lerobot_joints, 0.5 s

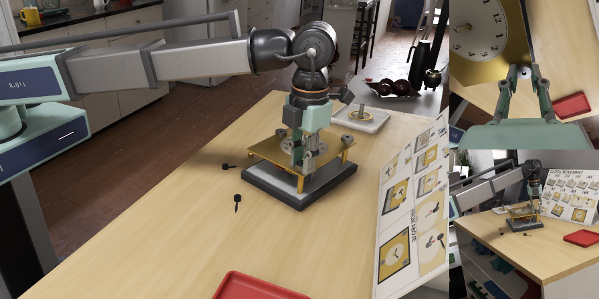R joints -13 100 166 168 0 -100 -49, 813 173 100, 0 0 -100, 88 -48 0, 23. Torso joints 558. Base. Camera 996 -444 489, -44 75 -50, 87 50 -1
{"j1.pos": -12.8, "j2.pos": 100.1, "j3.pos": 165.7, "j4.pos": 168.2, "j5.pos": 0.0, "j6.pos": -99.9, "j7.pos": -48.7, "grip.pos": 24, "t1.pos": 557.6, "forward.pos": 0.0, "left.pos": 0.0, "turn_left.pos": 0.0}

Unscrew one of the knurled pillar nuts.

{"j1.pos": -12.8, "j2.pos": 100.1, "j3.pos": 166.3, "j4.pos": 168.6, "j5.pos": 0.2, "j6.pos": -100.1, "j7.pos": -127.9, "grip.pos": 0, "t1.pos": 557.6, "forward.pos": 0.0, "left.pos": -0.2, "turn_left.pos": 0.0}
